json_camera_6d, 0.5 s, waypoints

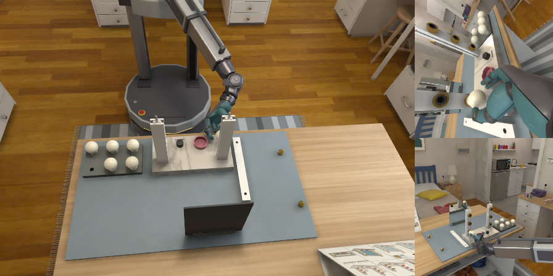R 45 -22 1087, 18 83 -53, -88 38 29, 57, tips 15 12 122, 24 83 123, 6 84 123, -8 31 78, -18 33 71. Base. Camera 973, 5 -56 -83
{"arm": {"position": [0.045, -0.022, 1.087], "rotation": [-0.443, -0.412, -0.796, -0.877, 0.383, 0.290], "gripper": 0.057, "thumb": [0.015, 0.012, 0.122], "index": [0.024, 0.083, 0.123], "middle": [0.006, 0.084, 0.123], "ring": [-0.008, 0.031, 0.078], "little": [-0.018, 0.033, 0.071]}, "base": [0.000, 0.000, 0.000]}

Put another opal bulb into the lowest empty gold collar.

{"arm": {"position": [0.000, -0.064, 1.068], "rotation": [-0.049, -0.563, -0.825, -0.892, 0.397, -0.217], "gripper": 0.071, "thumb": [0.015, 0.005, 0.122], "index": [0.024, 0.091, 0.123], "middle": [0.006, 0.089, 0.123], "ring": [-0.008, 0.031, 0.077], "little": [-0.017, 0.033, 0.072]}, "base": [0.000, 0.000, 0.000]}
